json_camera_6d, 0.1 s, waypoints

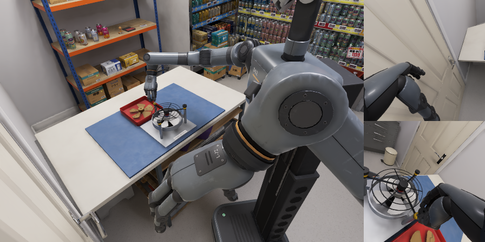R -172 -144 1352, 6 76 65, -25 64 -72, 17, tips 17 30 123, 25 63 125, 6 65 125, -14 42 56. L 24 129 357, 5 76 65, 99 -12 6, 96, tips 17 13 122, 29 -106 123, 6 -107 125, -18 -107 121. Base. Camera 946, -5 -76 -65
{"right": {"position": [-0.172, -0.144, 1.352], "rotation": [0.966, 0.122, -0.226, -0.251, 0.643, -0.724], "gripper": 0.017, "thumb": [0.017, 0.030, 0.123], "index": [0.025, 0.063, 0.125], "middle": [0.006, 0.065, 0.125], "ring": [-0.014, 0.042, 0.056]}, "left": {"position": [0.024, 0.129, 0.357], "rotation": [-0.125, -0.640, 0.758, 0.991, -0.121, 0.061], "gripper": 0.096, "thumb": [0.017, 0.013, 0.122], "index": [0.029, -0.106, 0.123], "middle": [0.006, -0.107, 0.125], "ring": [-0.018, -0.107, 0.121]}, "base": [0.000, 0.000, 0.000]}

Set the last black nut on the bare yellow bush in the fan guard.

{"right": {"position": [-0.172, -0.140, 1.356], "rotation": [0.963, 0.129, -0.236, -0.262, 0.642, -0.720], "gripper": 0.002, "thumb": [0.018, 0.043, 0.120], "index": [0.024, 0.056, 0.123], "middle": [0.006, 0.058, 0.122], "ring": [-0.013, 0.042, 0.056]}, "left": {"position": [0.023, 0.129, 0.357], "rotation": [-0.125, -0.640, 0.758, 0.991, -0.121, 0.061], "gripper": 0.096, "thumb": [0.017, 0.013, 0.122], "index": [0.029, -0.106, 0.123], "middle": [0.006, -0.107, 0.125], "ring": [-0.018, -0.107, 0.121]}, "base": [0.000, 0.000, 0.000]}
